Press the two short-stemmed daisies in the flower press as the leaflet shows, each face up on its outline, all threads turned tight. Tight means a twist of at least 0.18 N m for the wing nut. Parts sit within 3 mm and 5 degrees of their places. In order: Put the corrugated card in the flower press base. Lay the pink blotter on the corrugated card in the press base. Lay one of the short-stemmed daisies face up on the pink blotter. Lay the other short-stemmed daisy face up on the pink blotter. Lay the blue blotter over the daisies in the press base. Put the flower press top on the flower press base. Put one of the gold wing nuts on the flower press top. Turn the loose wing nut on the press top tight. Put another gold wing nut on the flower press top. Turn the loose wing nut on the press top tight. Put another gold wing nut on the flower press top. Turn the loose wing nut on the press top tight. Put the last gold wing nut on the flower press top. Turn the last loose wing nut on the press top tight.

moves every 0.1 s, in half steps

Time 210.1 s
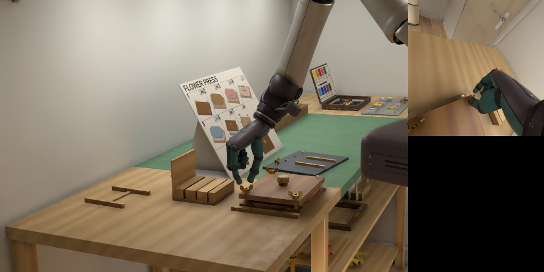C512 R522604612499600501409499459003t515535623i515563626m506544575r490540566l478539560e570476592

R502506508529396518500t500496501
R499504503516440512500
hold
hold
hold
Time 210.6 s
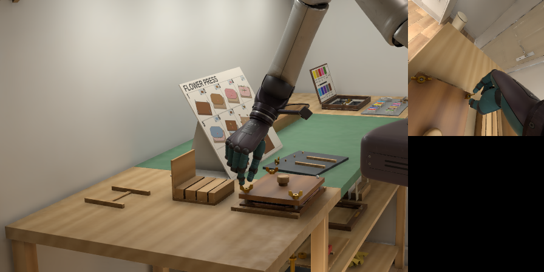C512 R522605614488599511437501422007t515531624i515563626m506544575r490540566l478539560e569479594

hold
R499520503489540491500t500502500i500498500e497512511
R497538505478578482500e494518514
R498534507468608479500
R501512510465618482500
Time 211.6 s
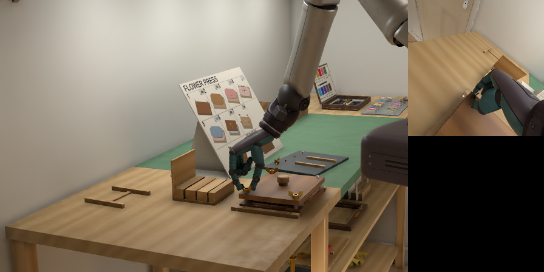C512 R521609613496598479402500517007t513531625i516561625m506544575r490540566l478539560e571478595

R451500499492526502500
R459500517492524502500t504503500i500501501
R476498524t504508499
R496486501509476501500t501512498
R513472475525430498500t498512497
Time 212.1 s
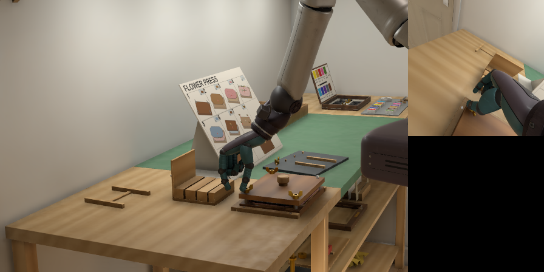C512 R515609614493597475405501530011t519527626i516562626m506544575r490540566l478539560e570479595

R533464460538392501500t497510497
R551468469543378503500t497506498
R551484496543372510500t499498501e508496504
R537498524538372515500t499496502e503518524
R517514528534372523500t500496501
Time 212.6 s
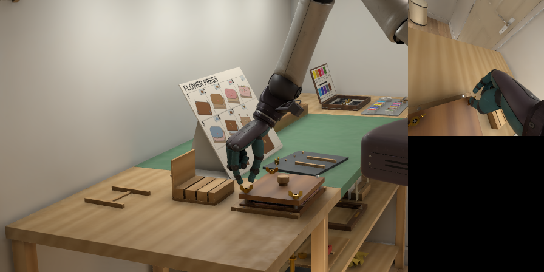C512 R522604612498600502412499453004t515533624i516562626m506544575r490540566l478539560e571476593

R503522516529386524500t499500500i500498499
R496530501509456510500t500501500i500498500
R496530495491540490500
R498518501472604477500
R501504508462632474500e508488493
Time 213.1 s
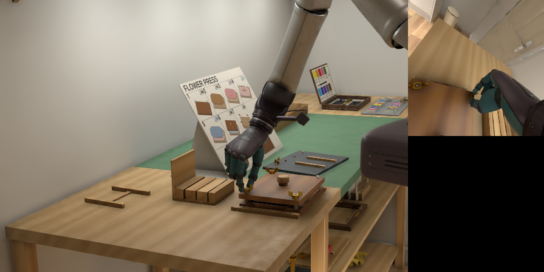C512 R522610614495600506422499438004t515533624i516561626m506544575r490540566l478539560e569481596

R503494510455640483500e523482499
R504494507455636491500t500498500i499501499
R497498490465604496500
R483500478477568499500
R464500484488540502500t501499500
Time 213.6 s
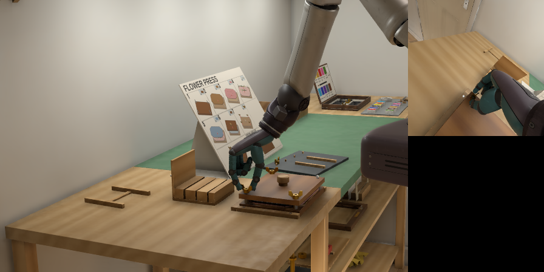C512 R521609613497598479401501517007t512530624i515562625m506544575r490540566l478539560e572478596

R451500499490528503500t503501500
R459500517493524504500t505503499
R476498524t504508499
R496486501509474501500t501511498
R515472474525428498500t499511498
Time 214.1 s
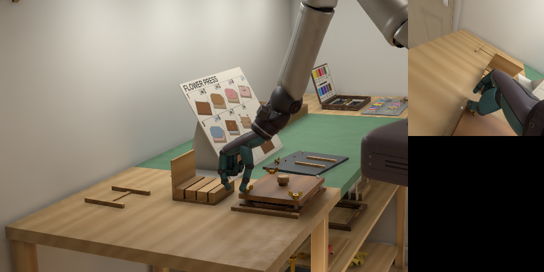C512 R515609614493597475405501530011t519527625i515562625m506544575r490540566l478539560e571480597

R534464462537392499500t497509498
R552468467543378503500
R551484496541374510500t498498500
R537498524539372517500t499496501
R517512528534372523500e495536537
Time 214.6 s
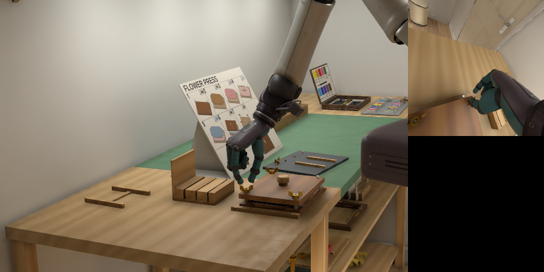C512 R522604612498600502412499453004t515533624i515562625m506544575r490540566l478539560e571476593

R501522516529386524500
R496530501509458510500t500504499i500497499m500500499r500500499l500500499
R497532497491540490500t500501500i500499500r499500500l501500500
R500518500472604477500t500504499i500498499r500500499
R502504508462632474500t501506499i501495499m500500497r500500498l500500498e508486491
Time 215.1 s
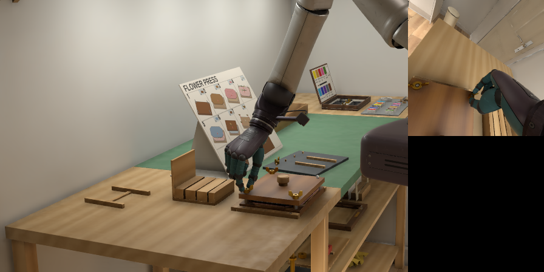C512 R522610614495600505422499437003t515534624i516560625m506544574r490540566l479539559e569481597

R503494510455640483500t501510497i501491497r500500497l500500497
R504494505455634491500t501508498i501492498m500500497r500500497
R494496489468598498500t501505499i501495499m500500497r500500497l501501497
R482500476t501500500i500500501m500500497r500500497
R472502477t502501500m500500497l500501498
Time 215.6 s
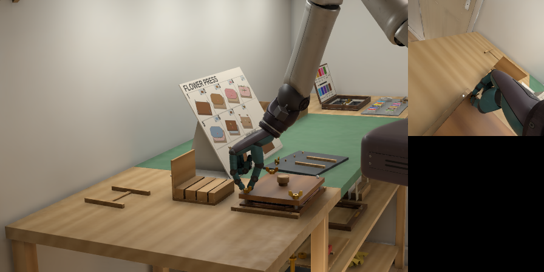C512 R521609613497598481401500514000t512536623i517556624m506544569r490540561l479540555e573478597

R467500483500496500500t503495501i499506501m500499504r500500504l500499504
R481490487504456501500t505496501m500498505r500500505e464508478
R502478487507414502500t505498500e459508475
R520472485509382501500t506502500m500500502r500500502l500500502e460512481
R529470487511368503500t506504499m500501501e468518493
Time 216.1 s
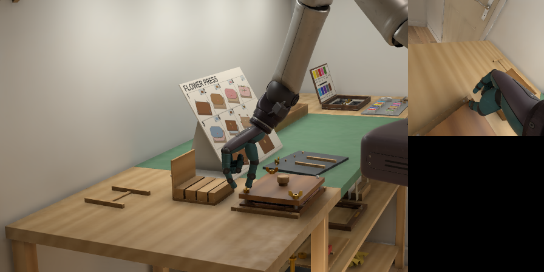C512 R518606611503599483402499481009t515528625i516562625m506543574r490540565l479539559e568479594

R533486498511364503500t503504500e466536506
R528500510508362506500t499502500
R518506517506362506500
R510504518505362509500t498500500e443562499
R502500512503362510500e420562467
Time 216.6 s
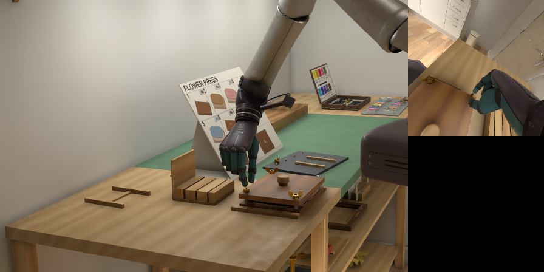C512 R523605613508600496459500409006t516531624i516562625m506543574r490540566l478539560e560488595

R496498508501368510500t499500500e407560437
R495498504500404506500
hold
hold
R504498501
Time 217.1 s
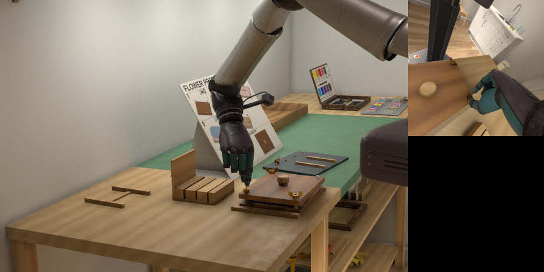C512 R521605614504600501518500402006t515531624i516562625m506543574r490540566l478539560e548495587

hold
R504498499500498500500
hold
hold
R502500499
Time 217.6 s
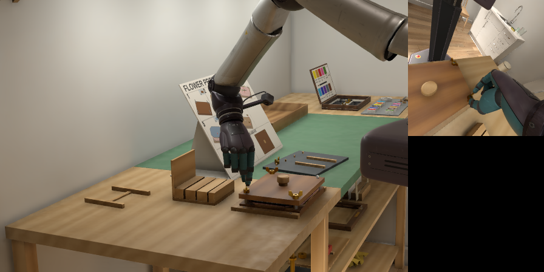C512 R522605614504600501519500402006t515531624i516562625m506543574r490540566l478539560e548495587

R504500499499478503500e476516476
R506500498497436505500e447532439
R506510498498420507500e437542428
R502530499499438504500e451548451
R503536503499478503500t500505500i500496500e474540485
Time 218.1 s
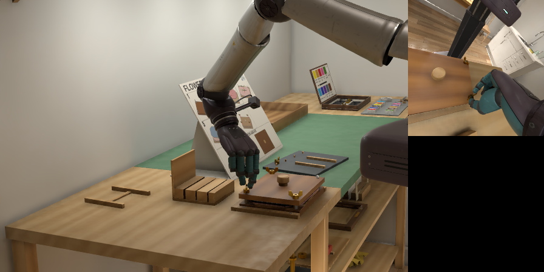C512 R522608614500600500553500415006t515532624i516562625m506543574r490540566l478539560e540501577

R504526505500512500500e494524508
R504508505500546500500t500501500i500496500
R504500501502582499500t501503499
R504500499501616502500t502507498i501493498m500500498r500500498l500500498
R502500499501638502500t503512496i502489496m500500497r500500497l501500497
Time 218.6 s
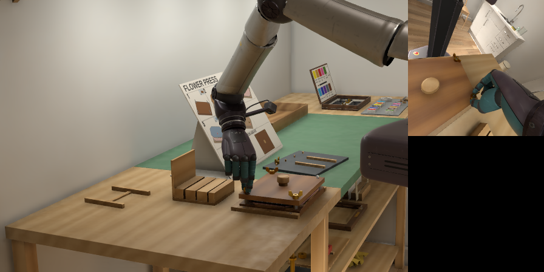C512 R522610614501600500519500402003t513534624i515560626m506544574r490540566l478539559e541501581

R502498499501652502500m500500497r500500497
R502498499500656500500t503512496i502489496m500500497r500500497l501501497
R502498499501658502500m500500497r500500497
R501498497501658502500t502508498i501493498m500500497r500500497l500500498
R501498497501656502500t502505499i500497499m500500497r500500497l500500498
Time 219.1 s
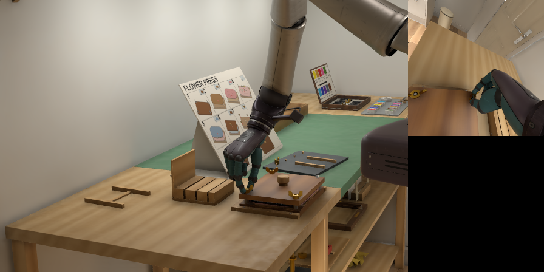C512 R522610614500600500415500447002t514534624i517559625m506544568r490540560l479540555e549489581

R499496496501652502500t501507499i500496499m500500497r500501498
R499498496500628500500t502510497i500494498m500500497l500501498
R501498496500582500500t502512496m500500497r500501498
Rt503514496i501493498l500501498
R499498498i502491497m500501498r499501498
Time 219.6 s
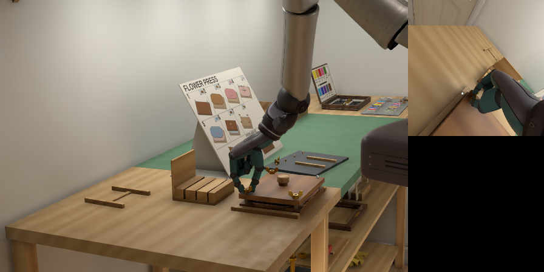C512 R522610614501600500401501514001t513535624i516559625m507544564r490541557l478541552e552480575

Rl500501499
Ri501490497r500501499
R499498498498500501500t503510497i501492498
R499492504480500504500t501504499i500497499
R501488510462500506500t500499500i500501500
R494490502462498506500t501498500i500503500r500499500
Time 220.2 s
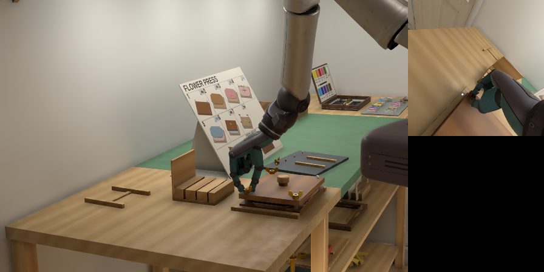C512 R522610614499600491401500514004t512533625i516559625m507545563r490542556l478542551e554480578

R483494485474498504500
R474500477
R473500481496494501500i500499500
R488490487503462501500t504505499i500499500
R505476490507420502500t505508499
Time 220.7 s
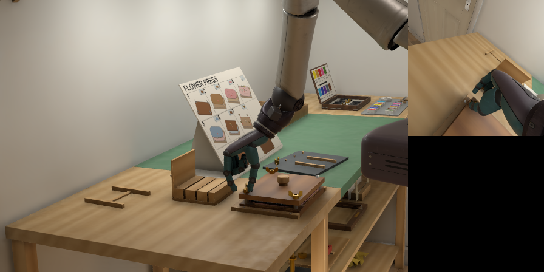C512 R518609611499598480400501509012t511525625i516561625m507545563r490541556l478542551e554482581

R518470492509388503500t504510498
R527470493511372503500t503510498
R530484501510366505500t501505499m500500501r499500501l500499501
R526498511508364506500t500498500i500501500m500500502r500500503l500498503
R520506517507364508500i499501500m500499507r500499503l500499504
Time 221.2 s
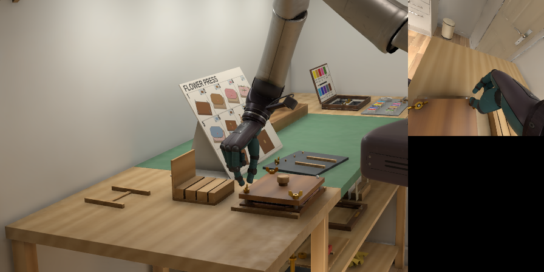C512 R522605611508599492428500430003t515535624i516561625m507545564r490541558l478541552e552486583

R510504520505366509500t500497501i499501500m500499505r500499506l501499503
R500500515503366510500
R494498508501366510500m500500502r500500504l500500502
R497498503499366511500r500500502l500500502e456542468
R502500499497372509500m500500502r500500502e445542440
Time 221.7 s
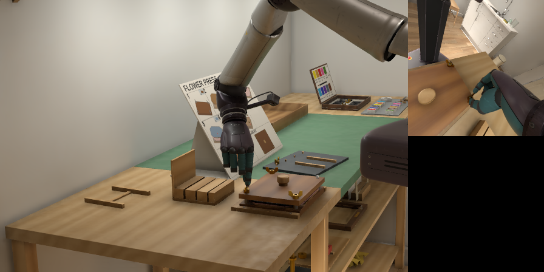C512 R522605614503600501516500401006t515532625i516562625m507544570r490540564l478540557e545496583

R504498499495406506500m500500502r500500502l500500502e452536442
R503498497497446503500m500500502
Rm499500502
Rm499500502l501500501
hold
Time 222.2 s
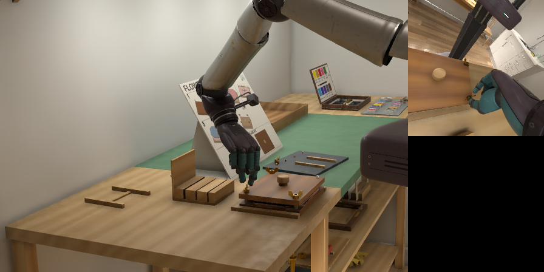C512 R522605614500600500555500416006t515532625i516562625m506543573r490540566l478540559e539500575

Rm500500501l501499501
R503508501
R501530504
R502538506500506500500t500506500i500495500
R501528504500520500500
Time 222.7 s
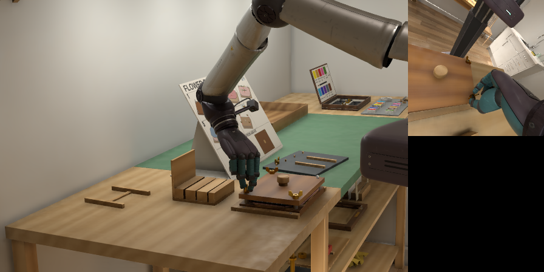C512 R522610614501600500553499416002t515534625i516560626m506543574r490540566l479539560e538503576

R501510504503546501500t500506500i500495500
R503500501503580501500t501503499i501496499
R503500501501612502500t502507497i502492497m500500499r500501498l500500499
R502500499501636502500t503511496i502487495m500500497r500500497l500500497
R503500501501650502500t503513496r500500497l501500497
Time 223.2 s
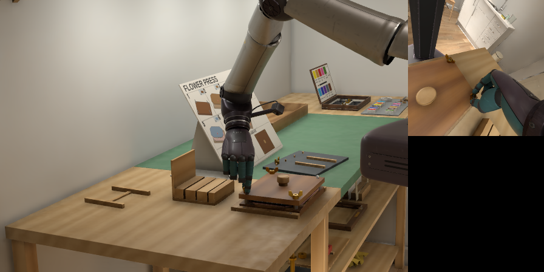C512 R522610614501600500490501400001t513535624i516559625m506544572r490540564l479539558e542500581

R502498499501656502500t505512496m500500497r500500497
R502498499501656502500m500500497r500500497l501501497
R501498497501656502500m500500497r500500497
R499498498501656502500
R498496501501656502500t510513496i501492497m500500497r500500497l500500498
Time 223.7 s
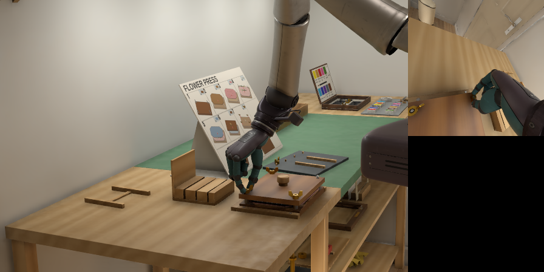C512 R522610613500600500406500465001t508534624i517556625m506544568r490540560l479540554e549487579

R500496500500634500500
R503496501500588500500t515514497i500494498m500500497r500501497l500500498
hold
Rm500500497l500501499
R502498499m500501498r499501499
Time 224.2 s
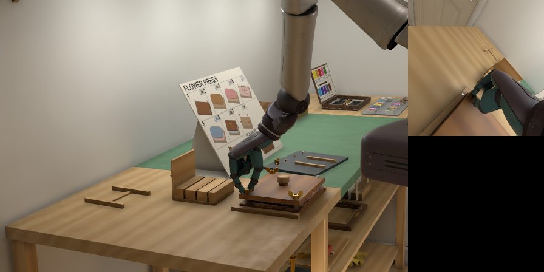C512 R522610613500600499401501513000t507537623i518556625m506544564r491541557l479540552e551481574

hold
R502498499502498499500
R501498502503460501500t514512497i499492497r500502499l500501499
R501498504501414502500t512509498i500494498r500501499e495528537
R504498505500386500500t504504499i500498499l501500500
R506500506500384500500t498501499i501501500r500499501l500499501
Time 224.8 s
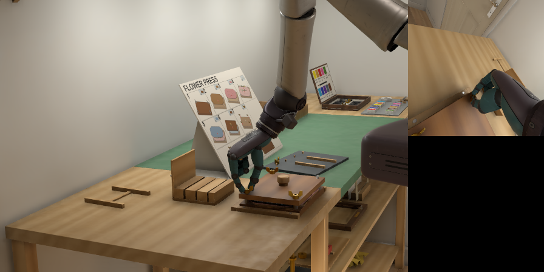C512 R521610614500600501403500476002t511534624i517557625m506545563r490542556l478542551e551484578

R506500505499416498500t495499499i500503500
R507498502t496497499i500504500
R506492500497482499500
R506484498498494501500
R502470499
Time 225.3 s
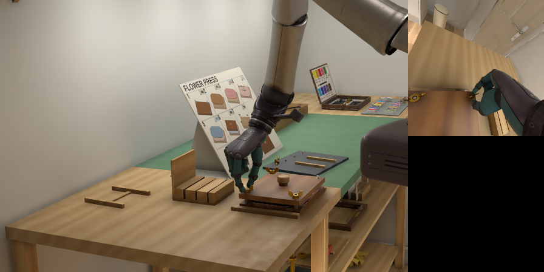C512 R522609614501600500418501443007t507531623i517562625m506545563r490541557l478541552e550487581

R503458501t508501501i498500500m500499511r500499509l501498508
R504454511500504500500t509504500i499498499l501498507
R510458531501512502500t507501501i499500500l501499506
R520470569501524502500t502502500i500498500
R530484608499538504500t501505499i501495499m500500498r500500498l500501499
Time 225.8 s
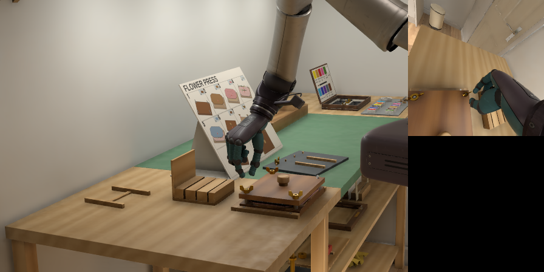C512 R523601619500600500415500447004t515533624i516561625m506544574r490540566l479539559e553483580

R537492635499546504500t500499501i500500501m500500501r500500501l500501500
R542496646500550506500t500502500i500499500m500500501r500500501
R543496648500550506500t500497501i499503501l500500501
R545498647500550506500t500498500
R545502647502550506500
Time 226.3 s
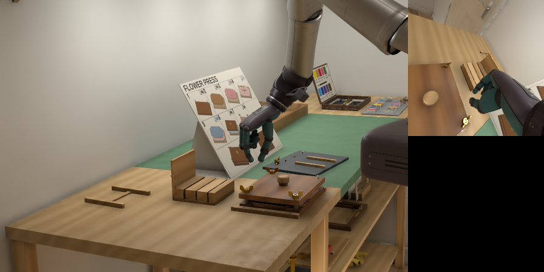C512 R530600648496600500402497479003t515533624i516561625m506544574r490540566l478539559e558489594

R546508647502550506500
R546516645502550506500
R547522642502548506500
R547526642502548506500
R549528642501548504500
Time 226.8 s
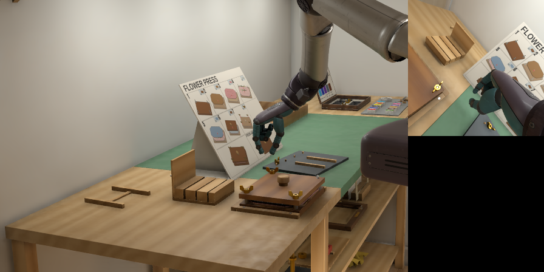C512 R539604678493600502401493513005t515532624i516561625m506544574r490540566l478539560e565501608

R550528637501546504500
R547530630501544504500
R540526607502538506500
R531524585501530504500
R519516555503520503500
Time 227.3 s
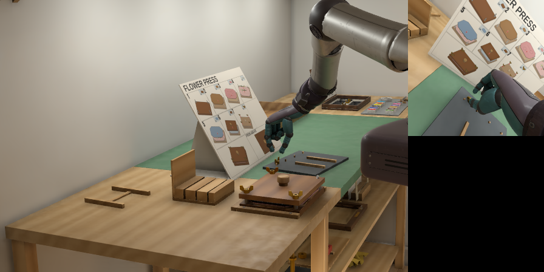C512 R548610704491600503410491542005t515532624i516561625m506544574r490540566l478539560e573515618

R512510532503512501500
R507504515
hold
hold
hold
hold
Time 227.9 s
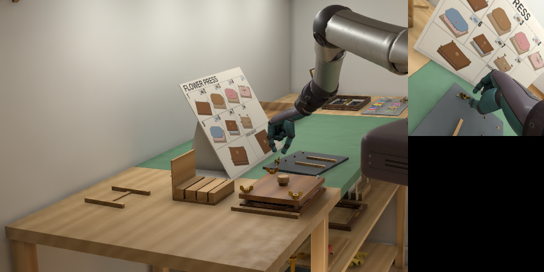C512 R550611708491599505412490546005t515532624i516561625m506544574r490540566l478539560e575519620

hold
hold
R499498496
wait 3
R499512498500498500500
R499524498
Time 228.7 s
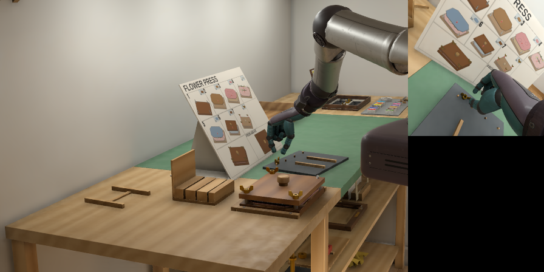C512 R550612708491599505412490546005t515532624i516561625m506544574r490540566l478539560e575519620

R499534498500496500500
R499530498
R499520498
hold
hold
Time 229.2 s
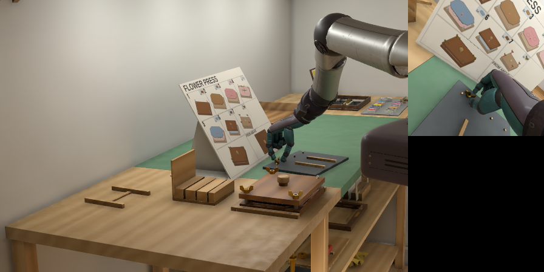C512 R549617708491599505411490544005t515532624i516561625m506544574r490540566l478539560e575523621

Rt500505500i501495500
hold
Ri501495500
Rt500504500i500495500
Rt500504500i500495500
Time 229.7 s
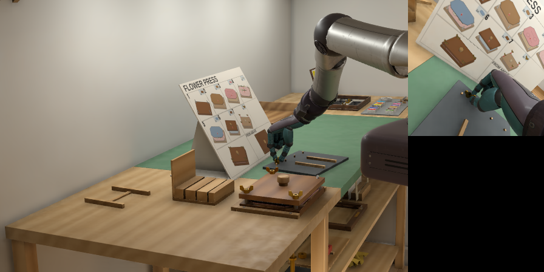C512 R549617708491599505411490544000t515538624i516555626m506544574r490540566l478539560e575523621

Rt500504500i500495499
Rt500501500i500497499
Rt500505498i501493498m500500498r500500499l501500499
Rt501509497i502491497m500500497r500500497l501500497
Rm500500497
